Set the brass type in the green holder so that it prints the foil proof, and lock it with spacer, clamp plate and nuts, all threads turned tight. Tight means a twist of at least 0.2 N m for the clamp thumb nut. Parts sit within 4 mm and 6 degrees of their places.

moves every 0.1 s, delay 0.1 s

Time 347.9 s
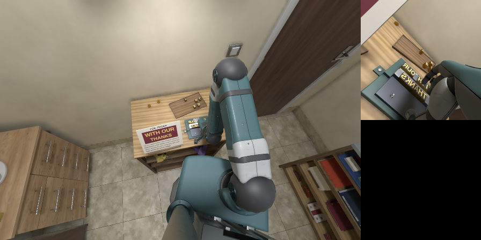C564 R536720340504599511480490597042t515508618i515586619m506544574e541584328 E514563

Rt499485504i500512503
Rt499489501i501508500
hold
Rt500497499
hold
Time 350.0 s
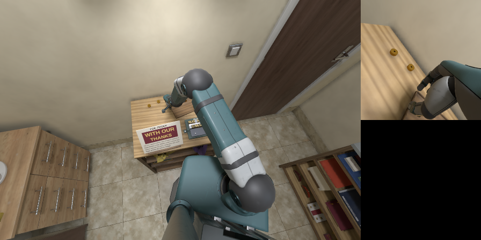C564 R478720386501600501453500588015t516525624i516568625m506543573e515592322 E514563

R467510526499498501500t500498500i500501500
R476508520
R483506514
R491503507
R497501502500500500500
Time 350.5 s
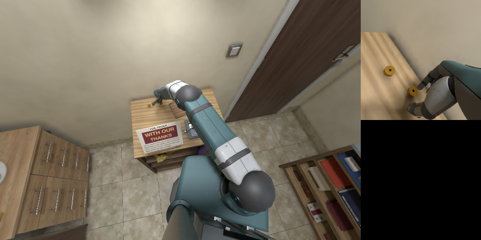C564 R462725398501600498451502587021t515522624i515572626m506543574e510609322 E514563

hold
hold
R499503503
R498506506
R497510508
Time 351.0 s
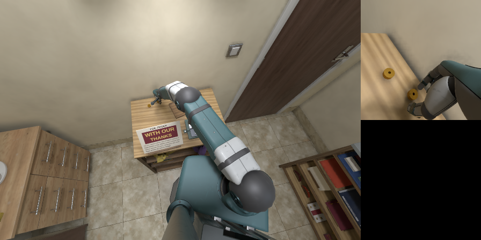C564 R461726400501600498451502587021t515522624i515572626m506543574e510612322 E514563

R497511508
R499511505
R500509502
R500507500
R500505500
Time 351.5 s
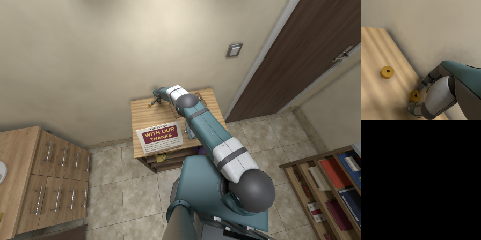C564 R460731403501600498451502587021t515522624i515572626m506543574e510621321 E514563

hold
R500501500
hold
hold
Rt500505500i500495500
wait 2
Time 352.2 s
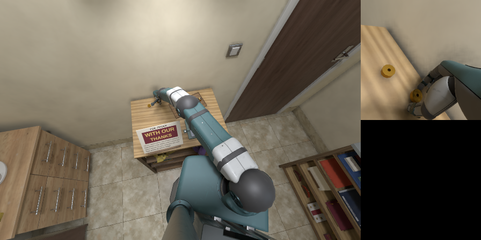C564 R460732403501600498451502587021t515522624i515571625m506543574e510623321 E514563

Rt500504500i500494500
Rt500504500i500494500
Ri500494500
Rt500500499i500497499
Rt500504499i501493498m500500499
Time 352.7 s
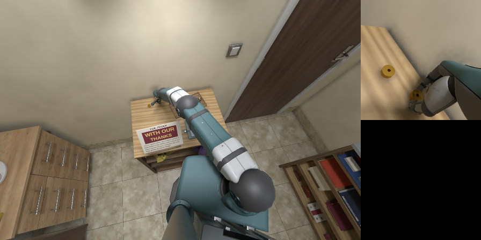C564 R460732403501600498451502587012t515528624i515566626m506543574e510623321 E514563

Rt501508498i502490497m500500497
Rt501511498i502489497
R501498500i501490497m500500497
R500492500i501490497m500500497
R502484499m500500497
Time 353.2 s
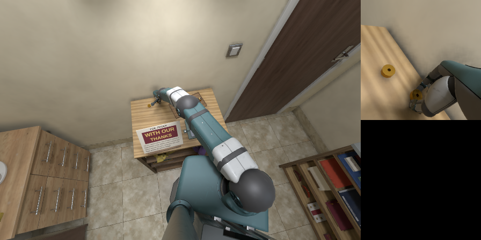C564 R460732402501600498451502587010t515529624i516564625m506544571e510623321 E514563

R505476495m500500497
R516475488500501500500
R531482477500503500500t501510497m500500497
R542489468500504500500
R547492464499505500500
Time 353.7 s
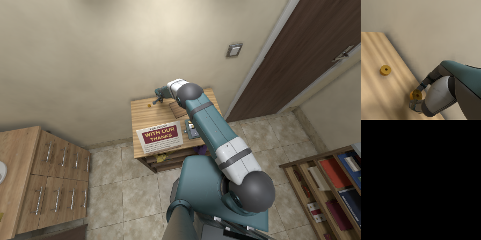C564 R467722397501600499453501588010t515529624i516564625m506544567e512604322 E514563

R549492463499505500500m500500497
R550493463499505499500
R551494463499506499500
R551496463500506500500t502510498m500501499
R551497463500507500500
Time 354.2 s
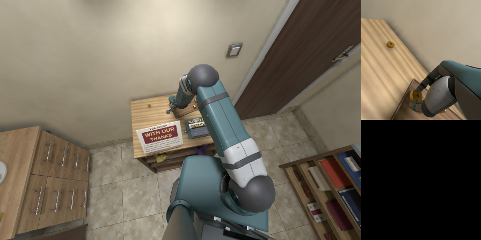C564 R490719380500600499460501592010t515529624i516564625m507544564e520584322 E514563

R551499463499508499500
R551500463499508499500
R552502463499509499500
R551502463499510500500
R551503463500511500500
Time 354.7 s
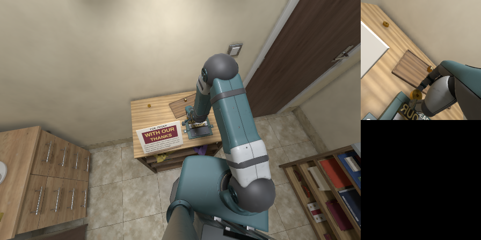C564 R519717358500600498475502597011t515529624i516564625m507545563e532577323 E514563

R549503465500511500500
R543503469499510499500
R534506476499509499500
R524511484500506500500
R514513491500504500500
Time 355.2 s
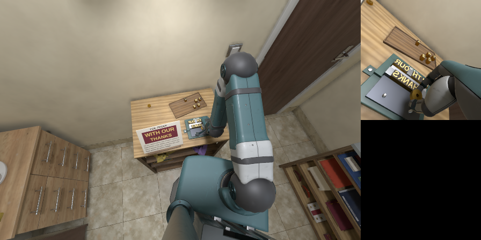C564 R541719341500600498493502600011t515529624i516564625m507545563e546579326 E514563

R507510497
R503506499
R501503500
hold
hold
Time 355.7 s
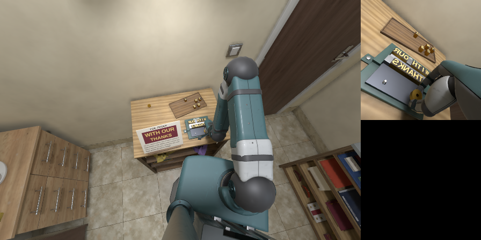C564 R545724338500600498497502600011t515529624i516564625m507545563e549584328 E514563

hold
R500500500
R500501500
R500502500
R500503500
R501503500
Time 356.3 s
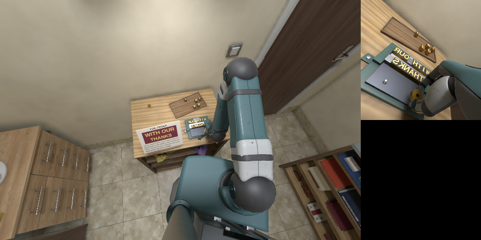C564 R545725338500600498497502600011t515529624i516564625m507545563e549585329 E514563

R501503500
hold
hold
hold
R500501500
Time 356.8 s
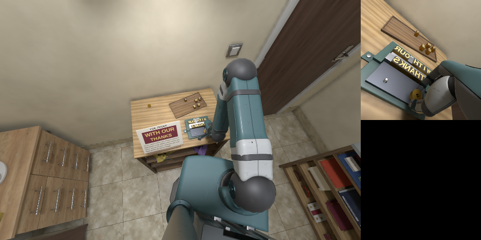C564 R545726338500600498497502600011t515529624i516564625m507545563e549586329 E514563

R500502500
R500502500
R500502500500501501500
R501501500500506504500
R502500500501512508500
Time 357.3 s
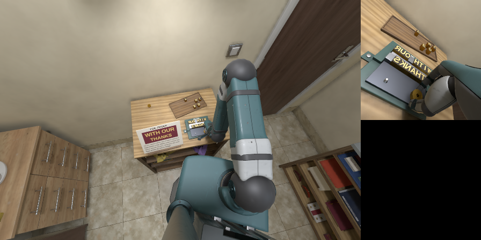C564 R545726339499600498499502600010t515529624i516564625m507545563e549587329 E514563

R502501499501516510500
R502501499501515510500
R502500500501509506500
hold
R501500500500501500500
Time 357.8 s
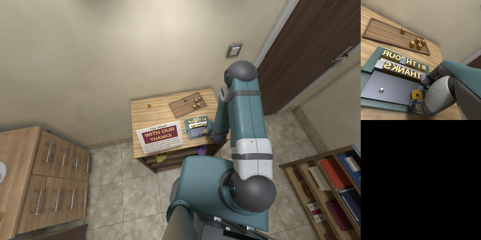C564 R545726339484599501520502598010t515529624i516564625m507545563e551589330 E514563

hold
Rt502508498i501493498
R500501500500500500500t500503499i500498499
Rt500499500i500501500
R500500500i500501500
R499500500500499499500t500499500
R491500501500491496500
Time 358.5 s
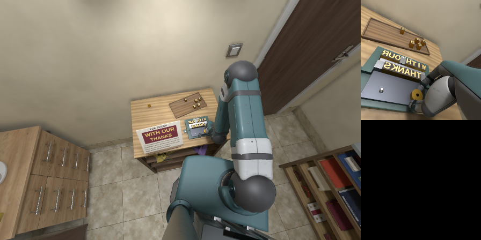C564 R545727339484599501520502598013t515527624i516565625m507545563e551589330 E514563

R483500500499483492500
R484499496499480490500
R492499493500483490500m500499505
R507500493500493494500i500501500m500498507
R519500495500503498500
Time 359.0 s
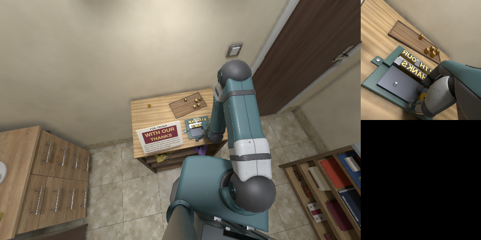C564 R541726337499600498493502600012t515527624i516565625m507544565e546587329 E514563

R523500493500507500500i499501500m500500503
R522501490499507500500i499496499m500501504
R515501504i500492499
R503500522500501500500i501491499m500500502
R482500520500495500500i500497500m500500501
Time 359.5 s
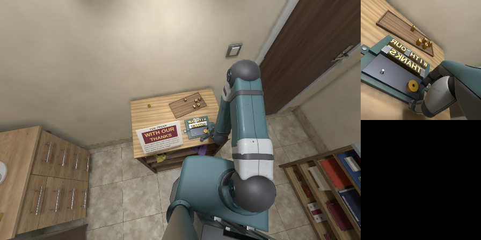C564 R549727338500600498502502600013t515527624i515567625m507543572e553588330 E514563

R468500505500490500500m500500501
R475499491500492500500i500501500
R491500486t505506500i500501500
R508501488500503500500
R519500494500506501500t501501500m500500501
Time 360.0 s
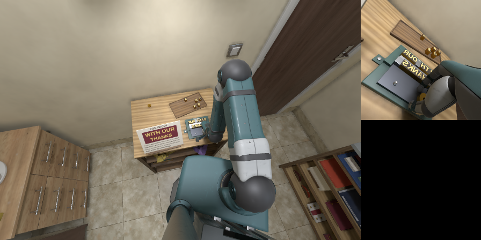C564 R541727337500600498492502600013t515527624i515566625m507543573e546587329 E514563

R522500492500507500500
R522500490500507500500t500499500
R514500504i500491499
R502500522500500500500i501491498
R482500520500494500500i500497499
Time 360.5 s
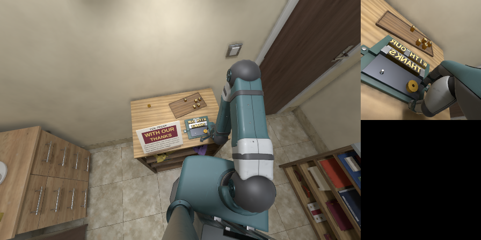C564 R549727338500600499502501600013t516527624i515566626m507543574e553588330 E514563

R468500505500490500500i500501500
R475500492500492500500
R491500486t504506499
R509500488500503500500
R520500493500506501500t500501500
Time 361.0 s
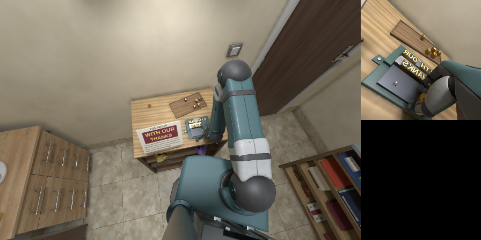C564 R541727337501600498492502600013t515527624i515566625m507543574e546587329 E514563

R522500492500507500500
R521501490499507500500
R514501505i500491499
R502500522500500500500i501491499
R482500520500494500500i500497500
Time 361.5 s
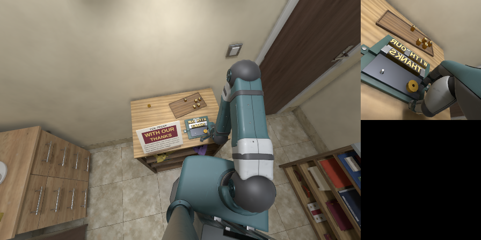C564 R549727338500600498502502600013t515527624i515567625m507543574e553588330 E514563

R468500505500490500500i500501500
R475499492500492500500
R491500486t505506499
R508501488500503501500
R519500493500506501500t501501500
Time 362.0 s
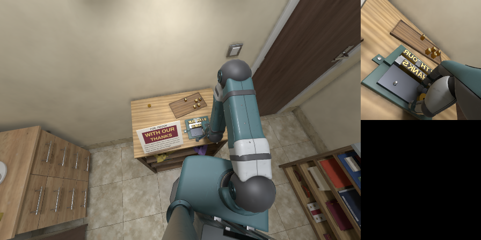C564 R541727337501600498492502600013t515527624i515566625m507543574e546587329 E514563

R522500493500507500500t499500500
R522500490500507500500i499495499
R514500504i500491499
R502500522500500500500i501491498
R483500520500494500500i500497499
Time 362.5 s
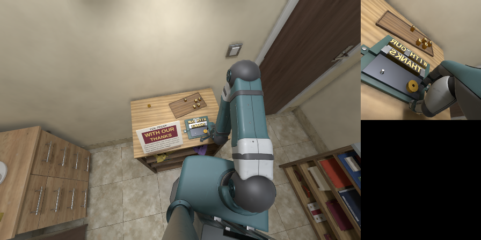C564 R549727338499600498502502600012t515528624i515566625m507543574e553588330 E514563

R468500505500490500500i500501500
R474500492500492500500t504501500
R491500486t506506500
R509500488500503500500
R520500493500506500500t501501500
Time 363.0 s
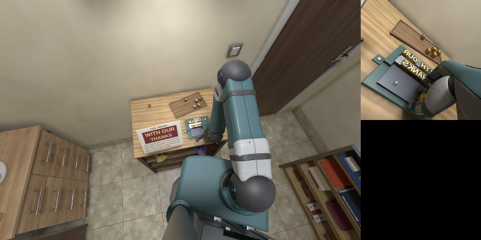C564 R542727337500600498492502600013t515527624i515566625m507543574e546587329 E514563

R522500492500507500500
R521501490499507500500i500495499
R514501505t499500500i500491499
R502500522500500500500i500491499
R482500520500494500500i500497500
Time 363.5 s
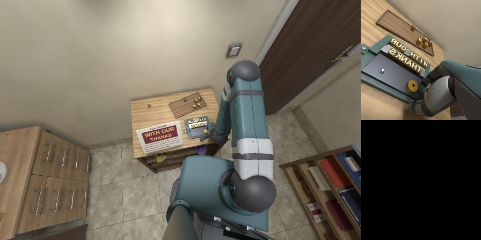C564 R549727338500600498502502600013t515527624i515567625m507543574e553588330 E514563

R468500505500490500500i500501500
R475499491501492500500t504502500
R491500486501497500500t506506499
R508501488500503500500
R519500494500506501500t500501500
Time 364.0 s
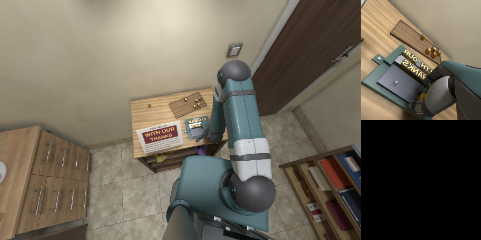C564 R541727337501600498492502600012t515527624i515566625m507543574e546588329 E514563

R522499493500507500500
R521500490499507500500t499499500i500495499
R514501504i500492499
R502501522500500500500i501491499
R483500520500494500500i500497500
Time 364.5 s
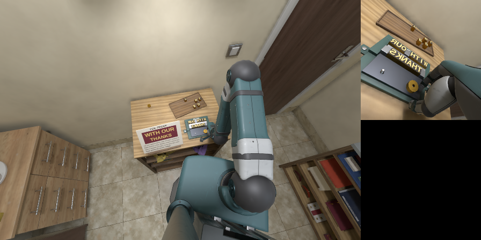C564 R549727338500600498502502600013t515527624i515567625m507543574e553588330 E514563

R468499506500490500500i500501500
R474499499500492500500
Rt506507500i500501500
hold
Rt501501500
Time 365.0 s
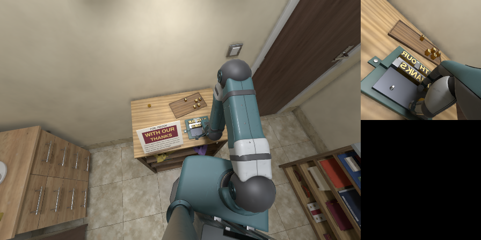C564 R541727340501600498492502600013t515526624i515566625m507543574e546587329 E514563

R500500499i500501500
R499500492t499499500
R502500485
R511500488500503500500
R520500494500506500500
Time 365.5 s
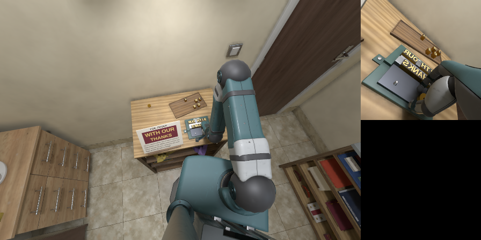C564 R541727336500600498492502600013t515527624i515566625m507543574e545588329 E514563

R523500493500508500500
R522501490500507500500i499495499
R514501504i500491499
R502500522500500500500i500491499
R482500520499495500500i500497500
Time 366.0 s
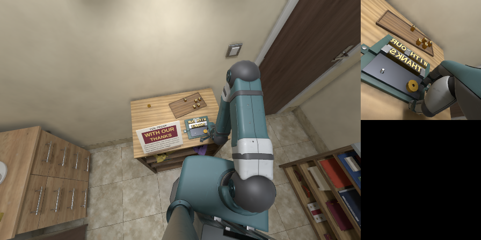C564 R549727338500600499502501600013t515527624i515566625m507543574e553589330 E514563

R468500506499490500500i500501500
R475499492500492500500
R491500486501497500500t505506499
R508501488500503500500
R519500493500506500500t501501500
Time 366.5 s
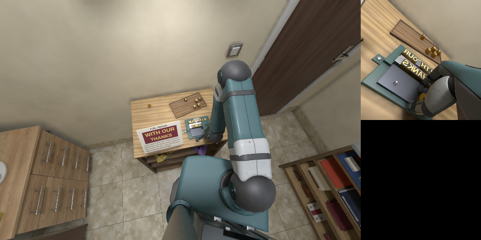C564 R542727337500600498492502600013t515527624i515566625m507543574e546588329 E514563

R522500493500507500500
R522500490500507500500
R514500504t499500500i500491499
R502500522500500500500i501491499
R482500520500494500500i500497500
